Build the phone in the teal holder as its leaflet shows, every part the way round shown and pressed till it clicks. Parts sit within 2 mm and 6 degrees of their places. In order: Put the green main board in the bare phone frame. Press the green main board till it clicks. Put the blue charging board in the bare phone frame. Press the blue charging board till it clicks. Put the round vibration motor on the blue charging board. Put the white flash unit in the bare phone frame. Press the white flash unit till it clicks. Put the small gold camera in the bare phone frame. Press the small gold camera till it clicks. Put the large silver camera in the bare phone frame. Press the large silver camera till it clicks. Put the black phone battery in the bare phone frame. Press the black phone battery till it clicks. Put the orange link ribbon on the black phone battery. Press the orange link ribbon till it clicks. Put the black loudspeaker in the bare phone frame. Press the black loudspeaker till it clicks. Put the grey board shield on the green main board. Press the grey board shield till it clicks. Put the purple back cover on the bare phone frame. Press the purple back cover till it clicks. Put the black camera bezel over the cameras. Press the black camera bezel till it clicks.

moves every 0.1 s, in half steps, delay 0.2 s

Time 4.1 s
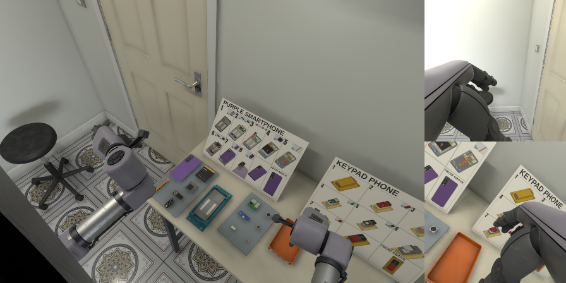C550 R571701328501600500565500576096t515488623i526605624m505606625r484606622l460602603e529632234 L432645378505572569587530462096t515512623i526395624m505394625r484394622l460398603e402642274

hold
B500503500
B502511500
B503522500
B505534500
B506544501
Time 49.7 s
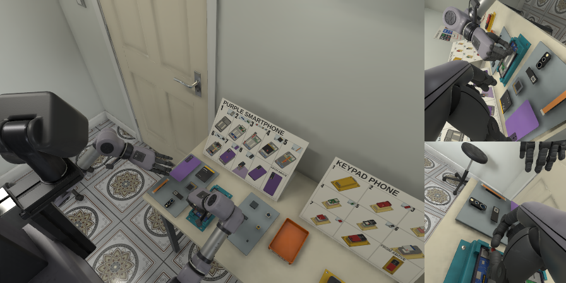C550 R484745366496600504436494576000t515536608i522555610m505545565r488541558l473539552e471733286 L444719402538582543418508556096t515512623i526395624m505394625r484394622l460398603e348724372

hold
R500506500502500502500
R500512500504498502500
R500514498
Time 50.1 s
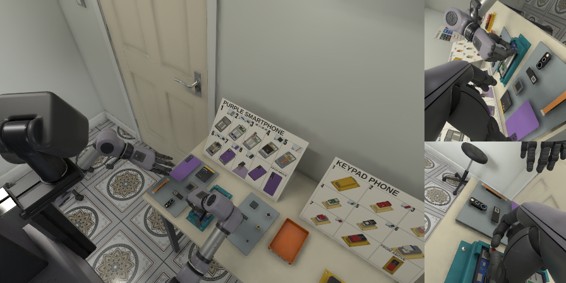C550 R484746366495600505436493576000t515536608i522555610m505545565r488541558l473539552e471733286 L444719402538582543418508556096t515512623i526395624m505394625r484394622l460398603e348724372

R500510498
R500506500502500502500t502504499m500500499r500501499l500501500
hold
R500502500500500500500
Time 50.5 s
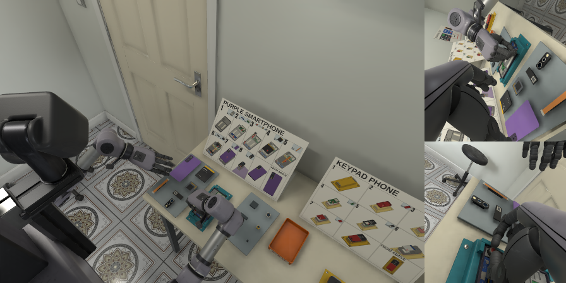C550 R484747366494600506435492576000t515536608i522555610m505545565r488541558l473539552e471734284 L444719402538582543418508556096t515512623i526395624m505394625r484394622l460398603e348724372

hold
R500500500
hold
hold
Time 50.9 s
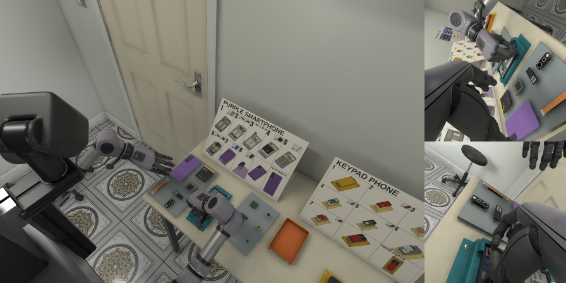C550 R484748366494600506435492576000t516536609i522555610m505545564r488542557l472540552e471734284 L444719402538582543418508556096t515512623i526395624m505394625r484394622l460398603e348724372

R500502500t501503498i500497498
Rt500501499i500499499
Rt500499500i500501500
hold
Rt500499500i500502500
Rt500497500i500504500m500499503r500499503l500499502
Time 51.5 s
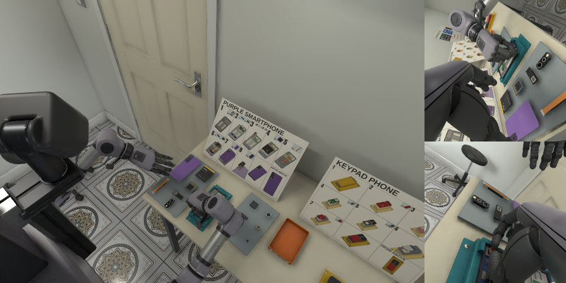C550 R484748366494600506435492576000t516535608i522556609m505545564r488542557l472540552e471734284 L444719402538582543418508556096t515512623i526395624m505394625r484394622l460398603e348724372

Rt500498500m500500506r500499505l500499504
Rm500499507r500499505l500499505
Rm500500506r500499505l500499504
R500496500m500500504r500499504l500499503
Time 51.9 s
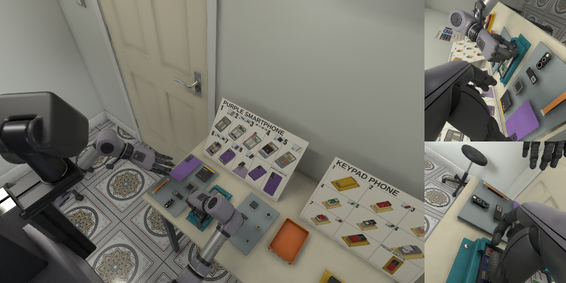C550 R484748366494600506435492576004t516533608i522559609m505544568r488541560l473539555e471734284 L444719402538582543418508556096t515512623i526395624m505394625r484394622l460398603e348724372

R500490500m500500503r500499503l500499502
R500484500r500500502
R500482500r500500501l500500501
hold
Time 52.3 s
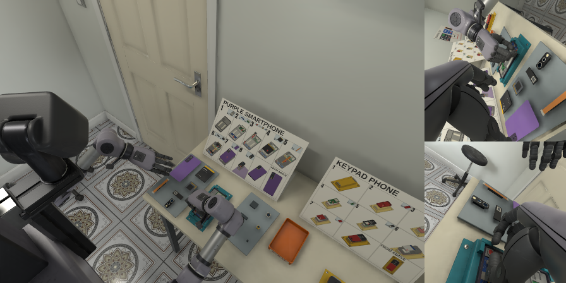C550 R484747366494600506435492576004t516533609i522560609m505544574r489540565l473538559e471733285 L444719401538582543418508556096t515512623i526395624m505394625r484394622l460398603e348724372

R500496500
hold
hold
R493504507507500509500
R485510513513502515500
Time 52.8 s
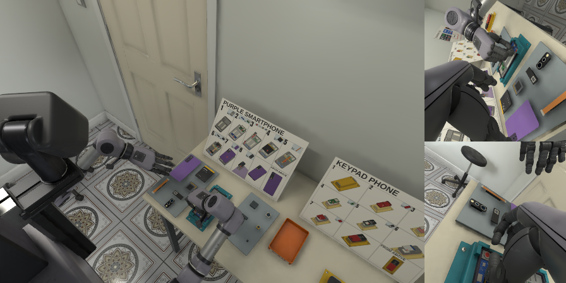C550 R484745366494600506435492576004t516533609i522560609m505544574r489540566l473538560e471733285 L444719402538582543418508556096t515512623i526395624m505394625r484394622l460398603e348724372

R487514511510502517500
R491514505509502513500
R498512502
R500510500
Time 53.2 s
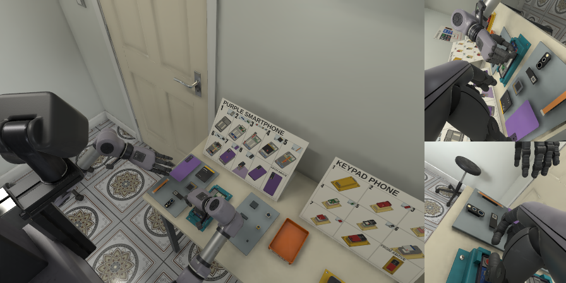C550 R481747368484598513437480575004t516533609i522560610m505544574r489540566l473538560e471734283 L444719401538582543418508556096t515512623i526395624m505394625r484394622l460398603e348724372

R500508500
R500508500
R500510500
R500512500
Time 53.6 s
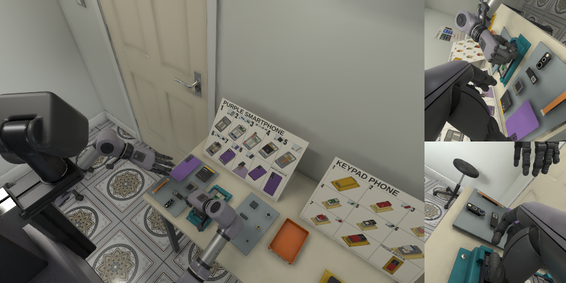C550 R481748368483598514438479575003t516534608i522560609m505544574r489540566l473538560e470735282 L444719402538582543418508556096t515512623i526395624m505394625r484394622l460398603e348724372

hold
hold
R496496502t499498502
R498484500t498498503
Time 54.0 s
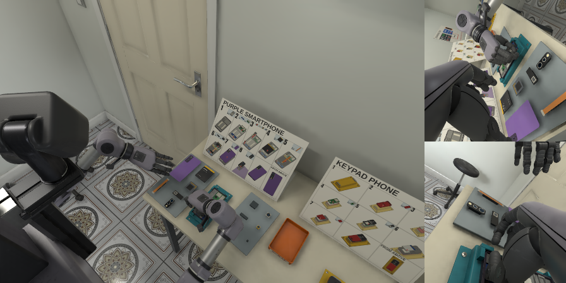C550 R482749368484598514438479575002t516535607i522560610m505544574r489540566l473538560e470735282 L444719401538582543418508556096t515512623i526395624m505394625r484394622l460398603e348724372

R513472493
R528468484t499500500
R523476486t501500499
hold
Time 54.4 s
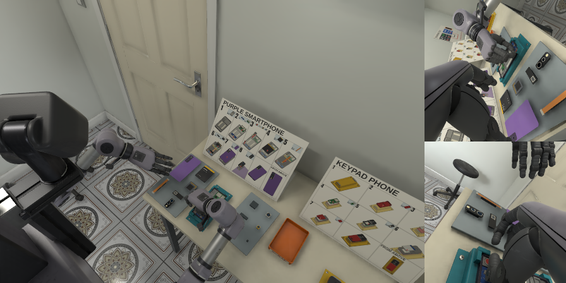C550 R484744367483598514438479575004t515533609i522560610m505544574r489540566l473538560e474734282 L444719402538582543418508556096t515512623i526395624m505394625r484394622l460398603e348724372

hold
R498500502
R506498499t500498500i500502500
R523488490498500498500t500495500i501505500
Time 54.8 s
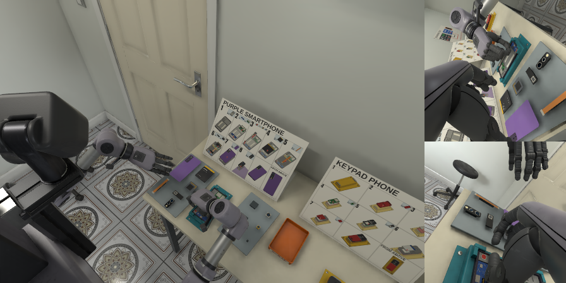C550 R485743366483598514438479575004t516533608i522560609m505544574r489540566l473538560e475734281 L444719402537582543418508556096t515512623i526395624m505394625r484394622l460398603e348724372

R544478480496502496500
R569480468493504493500
R590490460491504491500
R599500455491504489500
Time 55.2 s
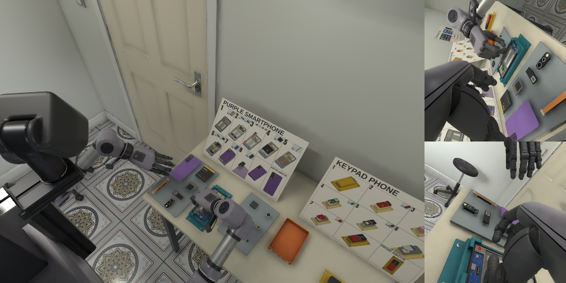C550 R495740361487599511438483577011t516528608i522565610m505544574r489540566l473538560e483732279 L444719402538582543418508556096t515512623i526395624m505394625r484394622l460398603e348724372

R599508455493504489500 L500500500
R590516458493504491500
R582520461493504491500
R561524471493504493500
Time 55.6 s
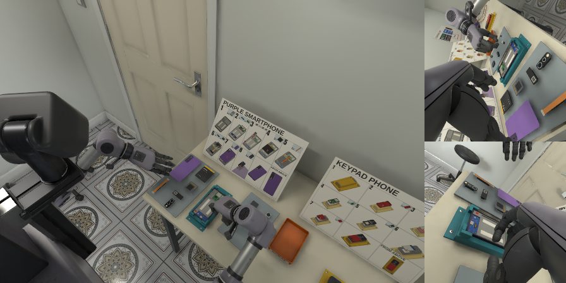C550 R515742352494600506440491579011t516528608i523565610m505544574r489540566l473538560e497727272 L444719402538582543418508556096t515512623i526395624m505394625r484394622l460398603e347724372

R538526483494502495500
R515518493
hold
R500500500500500498500
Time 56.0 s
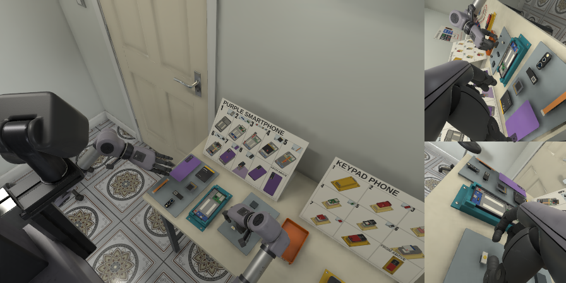C550 R522746349496600503441495580011t516528608i523565610m505544574r489540566l473538560e502725268 L444719402538582543418508556096t515512623i526395624m505394625r484394622l460398603e348724372

hold
hold
R500506500
R500514500
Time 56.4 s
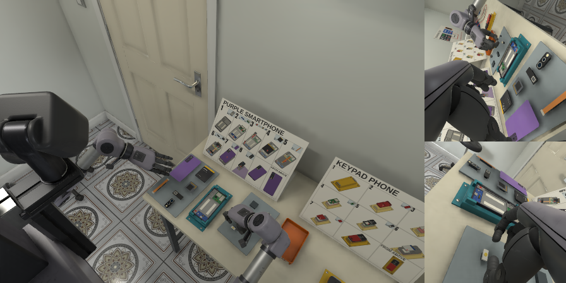C550 R522746349497600503440496580011t516528608i523565610m505544574r489540566l473538560e501726268 L444719402538582543418508556096t515512623i526395624m505394625r484394622l460398603e348724372

R500524500
R498526500
R498520500
R500510500
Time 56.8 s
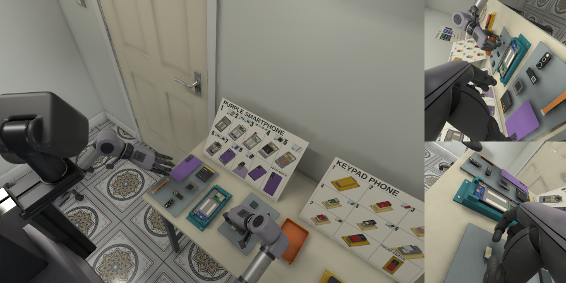C550 R522750349497600503440496580011t516528608i523565610m505544574r489540566l473538560e500726268 L444719402538582543418508556096t515512623i526395624m505394625r484394622l460398603e348724372

hold
hold
Rt500503500i500498500
Rt500506500i500495500
hold
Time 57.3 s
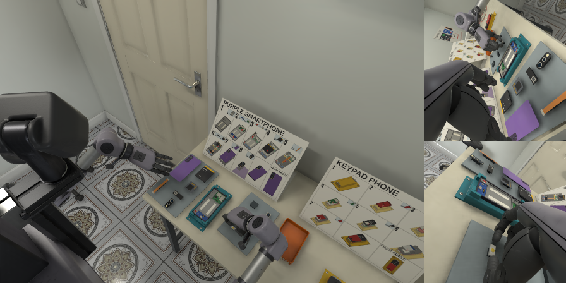C550 R522751349497600503440496580011t516528608i523565610m505544574r489540566l473538560e500727268 L444719402538582543418508556096t515512623i526395624m505394625r484394622l460398603e348724372

Ri500495500
Ri500496500
Rt500498499i500499499
R500502500t500501498i500497498m500500498r500500498l500500498
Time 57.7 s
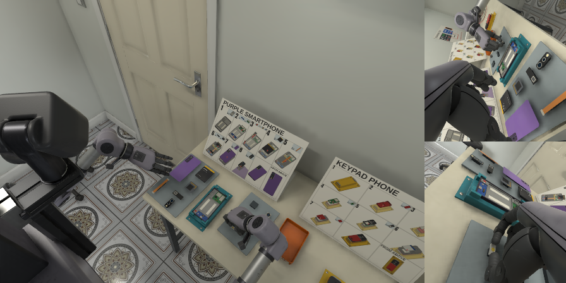C550 R522751349497600503440496580004t516533609i522560610m505544574r489540566l473538560e500727268 L444719402538582543418508556096t515512623i526395624m505394625r484394622l460398603e348724372

Rm500500497r500500497
Rt501504499i500496499m500500497l500500497
Rm500500497r500500497
Rm500500497r500500497l500500498
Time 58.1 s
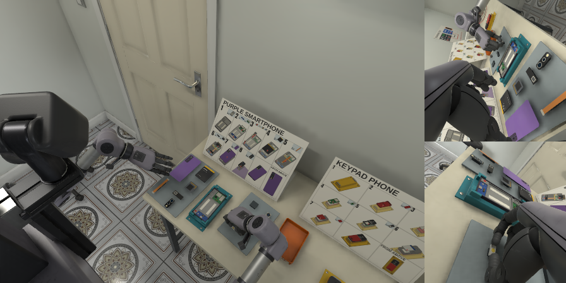C550 R522751349497600503440496580004t515532608i522559609m505544572r489540564l473538558e500727268 L444719402538582543418508556096t515512623i526395624m505394625r484394622l460398603e348724372

Ri500496498m500500497l500500498
Rm500500497r500500497l500500498
R500500500m500500497l500500498
R500496500
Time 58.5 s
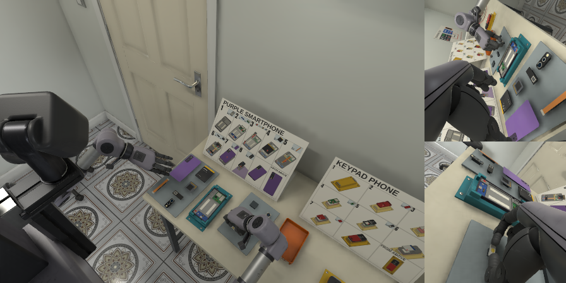C550 R522751349497600503440496580004t516532608i522559610m505544568r489540560l473538555e500727268 L444719402538582543418508556096t515512623i526395624m505394625r484394622l460398603e348724372

R500490500m500501498r500501499l500501498
R497482506
R491476513
R477470534500498500500t500504498m500500499r500501499l500501499
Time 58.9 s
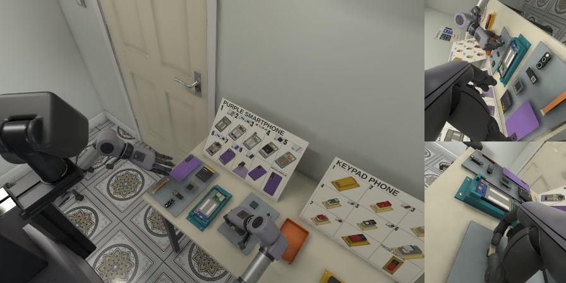C550 R522750349497600503440496580005t516532608i522559610m505544565r488541558l473538553e500726268 L444719402538582543418508556096t515512623i526395624m505394625r484394622l460398603e348724372

R465470555
R451474576500496500500
R444482587500496500500
R439490591500496500500
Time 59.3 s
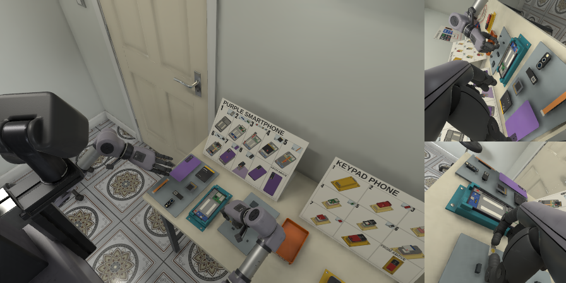C550 R516744359497600503439496579005t515532608i522559610m505544564r488542557l472539552e497726278 L444719402537582543418508556096t515512623i526395624m505394625r484394622l460398603e348724372

R440496589500496500500
R446504579502496500500
R456510568502496500500
R470516545
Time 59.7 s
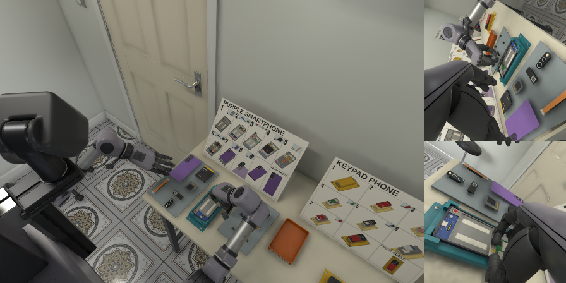C550 R504743377497600503437496577005t515532608i522559610m505544564r488542557l472539552e488723294 L444719402537582543418508556096t515512623i526395624m505394625r484394622l460398603e348724372

R483516527
hold
R498504502
hold
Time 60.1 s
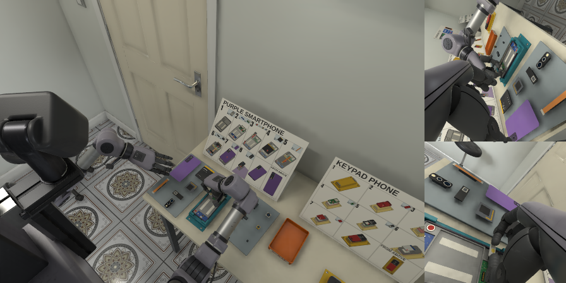C550 R499745384497600503436496577005t515532608i522559610m505544564r488542557l472539552e485721299 L444719402537582543418508556096t515512623i526395624m505394625r484394622l460398603e348724372

hold
R500508500502498498500
R500514498502496498500
R500516498502494498500
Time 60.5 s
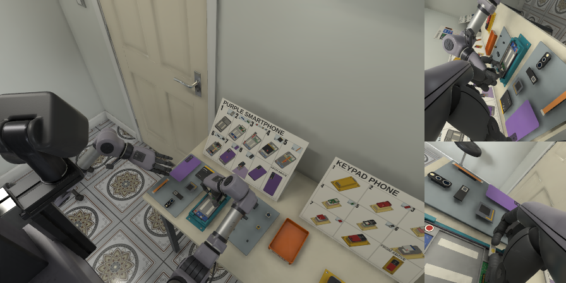C550 R499746384497600503436496577005t515532608i522559610m505544564r488542557l472539552e484722299 L444719402538582543418508556096t515512623i526395624m505394625r484394622l460398603e348724372

R500510500
R500506500502498500500
hold
R500500500
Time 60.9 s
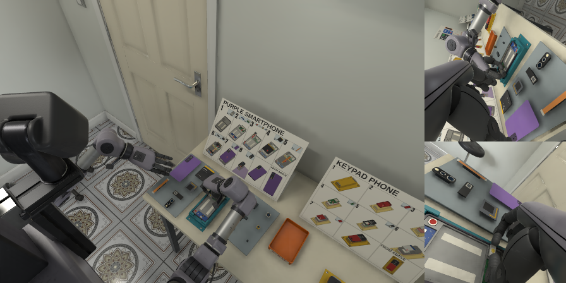C550 R499748383498600505434495575005t515532608i522559610m505544564r488542557l472539552e484722298 L444719402538582543418508556096t515512623i526395624m505394625r484394622l460398603e348724372

hold
hold
hold
R500502500
Rt501503499
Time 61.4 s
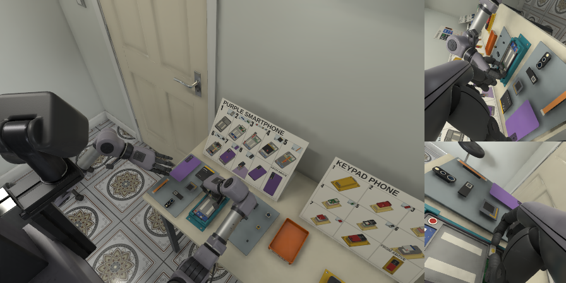C550 R499749383497600505434495575005t515532608i522559610m505544564r488542557l472539552e484722298 L444719402538582543418508556096t515512623i526395624m505394625r484394622l460398603e348724372

Rt500501500i500499500
Rt500499500i500501500
hold
Rt500498500i500502500
Rt500497500i500504500m500499504r500499503l500499503
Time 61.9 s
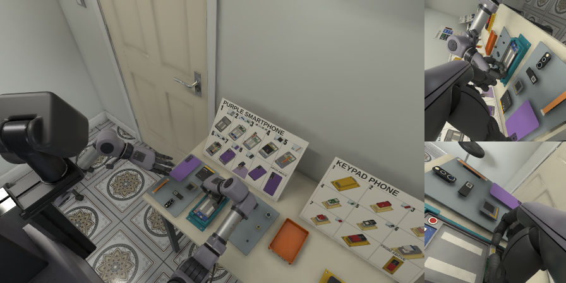C550 R499749384497600505434495575005t515532608i522559610m505544564r488542557l472539552e484722298 L444719402538582543418508556096t515512623i526395624m505394625r484394622l460398603e348724372

Rt500499500m500499505r500499505l500499504
Rr500499504
Rm500500504r500499504l500499503
R500496500m500500504r500499503l500499503
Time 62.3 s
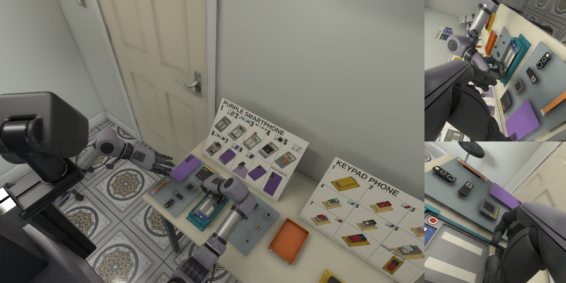C550 R499749383497600505434495575009t515529608i522563610m505543568r489541561l473538555e484722298 L444719402538582543418508556096t515512623i526395624m505394625r484394622l460398603e348724372

R500490500m500500504r500500503l500499503
R500484500m500500503r500500502
R500482500r500500502
Rl500500501
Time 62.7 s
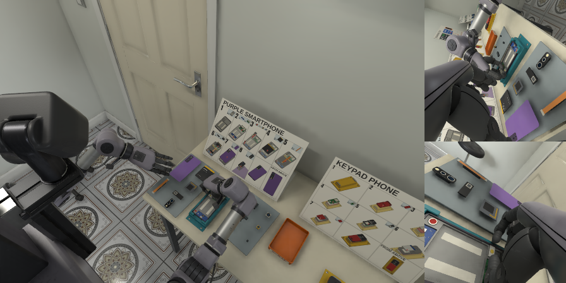C550 R499748383497600505434495575008t515530608i522563610m505543573r489540564l473537558e484722298 L444719402538582543418508556096t515512623i526395624m505394625r484394622l460398603e348724372

hold
R498500500
hold
R498500502
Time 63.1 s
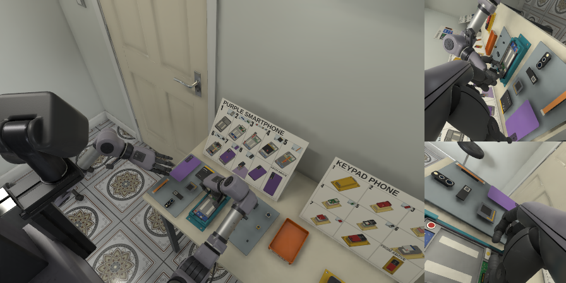C550 R499746383497600505434495575008t515530608i522563610m505543574r489540566l473537559e484722299 L444719402538582543418508556096t515512623i526395624m505394625r484394622l460398603e348724372

R491500507505502511500
R485500513512504519500
R487506511512504521500
R491510507509504515500
R498512504505502509500
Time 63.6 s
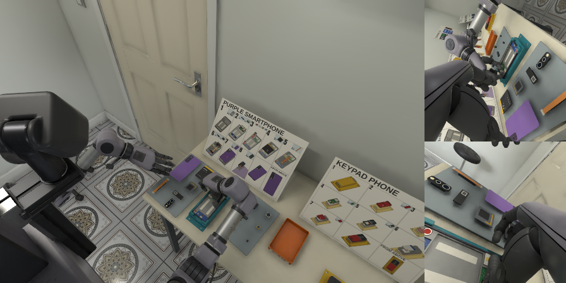C550 R497746385489599510436485575008t515530608i522563610m505543574r489540566l473537560e484722298 L444719402538582543418508556096t515512623i526395624m505394625r484394622l460398603e348724372

R498510502
R500510500
R500510500
R500510500
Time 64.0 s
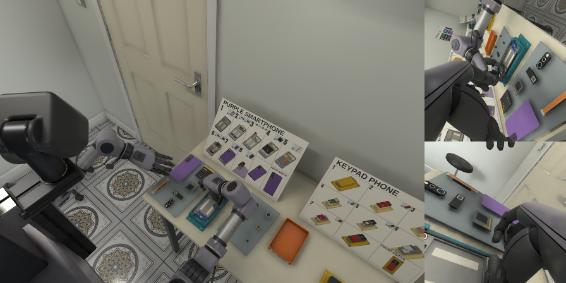C550 R496748386484598513437479575008t515530608i522563610m505543574r489540566l473537560e484723297 L444719402538582543418508556096t515512623i526395624m505394625r484394622l460398603e348724372

R498510500
R498510500t500499501
R498508500
R498498500t500498502
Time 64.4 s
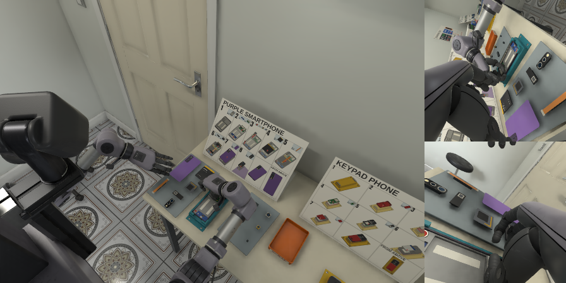C550 R496748386484598513437480575007t516531607i522563610m505543574r489540566l473537560e484723297 L444719402538582543418508556096t515512623i526395624m505394625r484394622l460398603e348724372

R500484498t499498503
R513472491
R525466486t500500501
R523478488t500501499
hold
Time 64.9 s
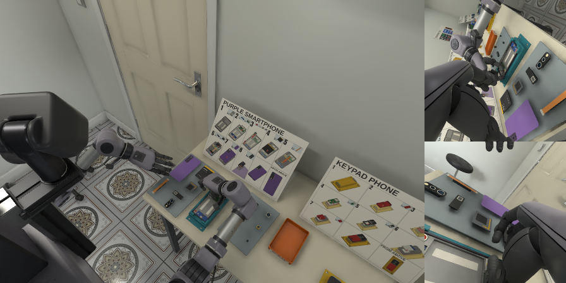C550 R497745385484598513437479575009t515529609i522563610m505543574r489540566l473537560e487722296 L444719402538582543418508556096t515512623i526395624m505394625r484394622l460398603e348724372

hold
hold
R519490488498500498500t500501500i500499500
R539480473496502496500t500502499i500497499r500500499
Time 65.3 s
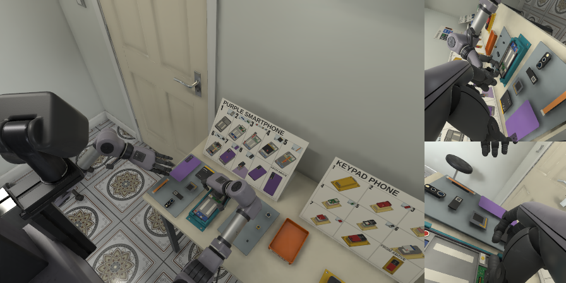C550 R499743384484598513437479575008t515530608i522563610m505543574r489540566l473537560e488722296 L444719402538582543418508556096t515512623i526395624m505394625r484394622l460398603e348724372

R562480456496502496500t500501500i500499500r500501500
R573490447496502496500r500500501
R580496441494502495500r500500501
R580498441495502493500
